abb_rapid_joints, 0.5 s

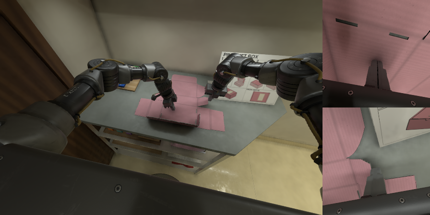R joints 90 11 -123 59 -56 10 -37, 668 -195 55, 15 0 -99, 0 -100 0, 0. L joints 76 10 -99 67 -58 3 56, 575 28 17, 0 -34 -94, 100 0 0, 0. Torso joints 825. Base. Head 11 54. Camera 117 15 651, 57 12 -81, 20 -98 0
T_ROB_R: MoveAbsJ [89.9,11.3,-122.8,58.9,-56.2,9.5,-37.0], vmax, fine, tool0;
T_ROB_R: g_MoveTo 0.0;
T_ROB_L: MoveAbsJ [75.8,10.2,-98.8,67.0,-57.8,2.7,55.9], vmax, fine, tool0;
T_ROB_L: g_MoveTo 0.0;
Set_torso [824.9];
Set_base [0.0,0.0,0.0];
Set_head [11.5,54.3];

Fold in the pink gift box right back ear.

T_ROB_R: MoveAbsJ [83.4,19.0,-118.7,54.0,-45.0,19.3,-44.5], vmax, fine, tool0;
T_ROB_L: MoveAbsJ [74.7,9.6,-99.4,65.0,-56.9,3.2,54.7], vmax, fine, tool0;
T_ROB_L: g_MoveTo 5.0;
Set_torso [824.1];
Set_head [11.3,54.3];
